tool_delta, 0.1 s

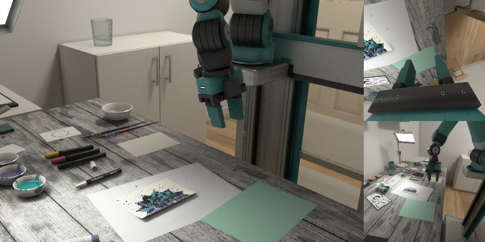R 104 319 858, 22 97 -6, 81 -15 57, 44. Camera 469, 0 36 93, 100 -1 0

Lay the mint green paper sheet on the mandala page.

R480501507507508467494
